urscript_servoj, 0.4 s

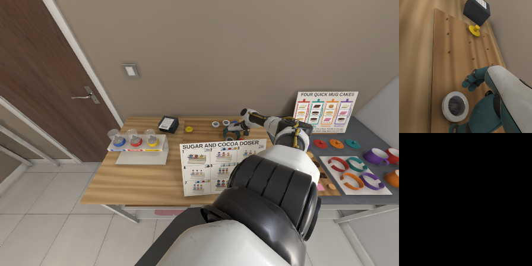R joints -16 69 58 119 -44 -69, 276 -665 60, 0 0 -100, 98 20 0, 69, tips 15 5 124, 24 88 126, 7 89 125, -10 40 66, -21 39 60. Torso joints 455. Base. Head -49 47. Camera 42 -68 757, 45 -51 -73, -75 -66 0
servoj([-0.2840, 1.2041, 1.0041, 2.0834, -0.7649, -1.1962])
rq_move(73)
set_thumb([0.015, 0.005, 0.124])
set_index([0.024, 0.088, 0.126])
set_middle([0.007, 0.089, 0.125])
set_ring([-0.010, 0.040, 0.066])
set_little([-0.021, 0.039, 0.060])
set_torso([0.455])
set_base([0.000, 0.000, 0.0000])
set_head([-0.8541, 0.8175])

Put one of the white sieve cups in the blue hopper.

servoj([-0.1367, 1.1044, 0.8867, 1.9533, -0.8350, -1.2391])
rq_move(76)
set_thumb([0.015, 0.008, 0.124])
set_index([0.024, 0.086, 0.126])
set_middle([0.007, 0.086, 0.125])
set_little([-0.021, 0.040, 0.060])
set_base([0.000, 0.000, -0.0002])
